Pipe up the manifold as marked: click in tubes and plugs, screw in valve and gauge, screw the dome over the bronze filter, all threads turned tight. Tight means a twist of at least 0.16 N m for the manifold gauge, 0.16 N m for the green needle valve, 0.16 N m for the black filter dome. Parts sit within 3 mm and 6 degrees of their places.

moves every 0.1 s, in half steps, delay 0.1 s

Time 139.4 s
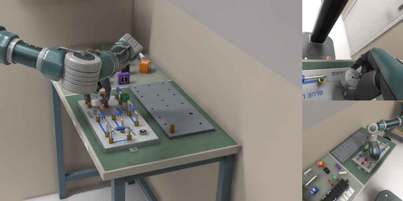C527 R460695635499600500402499521025t516519625i515575626m506544574r490540566l478539559e457636559

Rt499501499
R498500500t500510498i501488498m500500499r500500499l501500499
R498500500500506498500t502519495i503479494m500500497r500500497l501500497
R498500502500524498500t503524494i504475492m500500497
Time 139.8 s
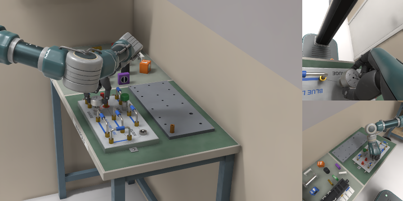C527 R460695634499600499401499516023t515521624i515573626m506544574r490540565l479539559e458636560

R498500500500550498500i503476493m500500497r500500497l501500497
R498500500500580500500m500500497r500500497e474494432
R498500500500602498500m500500497l500500498
R500500500500612498500m500500497r500501497l500500498
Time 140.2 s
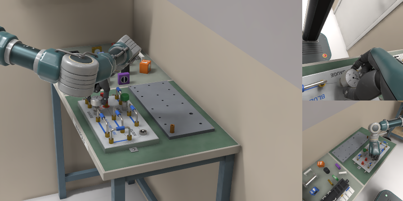C527 R460695634500600499412500547022t515521624i515571625m507544569r490540561l479539555e455636552

R500500500500612498500
R500500500500602500500m500500497r500501497l500501498e462480435
R500500500500592498500
R500500500500586498500
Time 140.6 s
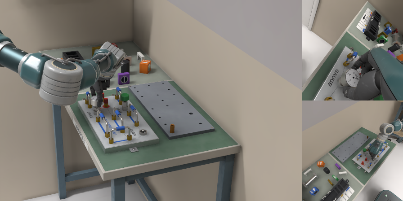C527 R460695634500600499469501595021t515522624i515572625m507544566r490541558l479539553e447633537

R498500498500582498500m500501498r500501499l500501499
R498500500500580498500
R498500500498580500500
R498500500498584500500r500501499l500501499
